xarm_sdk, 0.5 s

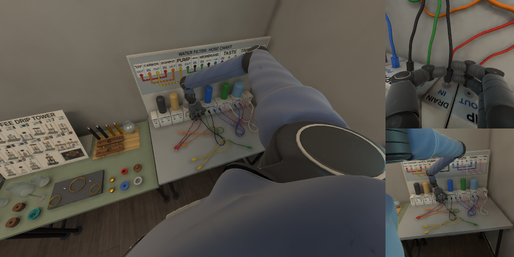R 742 -544 53, -8 -30 -95, 16 94 -31, 8, tips 0 -18 158, 15 11 160, -15 14 159. Base. Head -34 52. Camera 120 -51 903, 51 -35 -79, -57 -82 0
arm.set_servo_cartesian([741.9, -544.1, 52.6, -162.0, -1.6, 169.7])
arm.set_gripper_position(42)
arm.move_thumb(0.0, -17.5, 157.9)
arm.move_index(15.2, 11.1, 160.1)
arm.move_middle(-15.2, 14.0, 159.5)
base.move(0.0, 0.0, 0.0)
head.move(-34.4, 51.6)

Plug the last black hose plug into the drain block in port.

arm.set_servo_cartesian([755.1, -547.4, 53.8, -162.1, -1.7, 169.1])
arm.set_gripper_position(0)
arm.move_thumb(0.0, -3.7, 149.8)
arm.move_index(15.2, -0.4, 153.4)
arm.move_middle(-15.2, 3.0, 153.8)
